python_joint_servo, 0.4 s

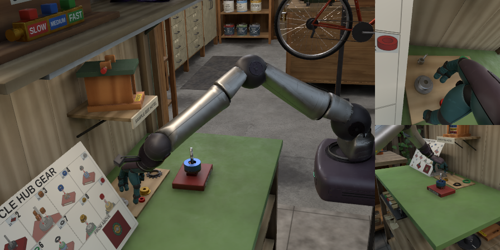R joints -15 60 32 63 103 -61 -68, 701 270 60, 16 10 -98, 77 -64 6, 63, tips 15 7 124, 24 85 125, 6 86 125, -10 40 66, -21 39 59. Torso joints 672. Base. Camera 157 1264 770, 30 -87 -40, -95 -29 -7
arm.servo_j([-0.265, 1.042, 0.557, 1.100, 1.798, -1.068, -1.194])
arm.gripper.move(0.063)
arm.move_thumb(0.015, 0.007, 0.124)
arm.move_index(0.024, 0.085, 0.125)
arm.move_middle(0.006, 0.086, 0.125)
arm.move_ring(-0.010, 0.040, 0.066)
arm.move_little(-0.021, 0.039, 0.059)
torso.move(0.672)
base.move(0.000, 0.000, 0.000)

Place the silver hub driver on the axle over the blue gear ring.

arm.servo_j([-0.260, 1.135, 0.577, 0.919, 1.815, -1.063, -1.358])
arm.gripper.move(0.064)
arm.move_thumb(0.015, 0.008, 0.124)
arm.move_middle(0.006, 0.085, 0.125)
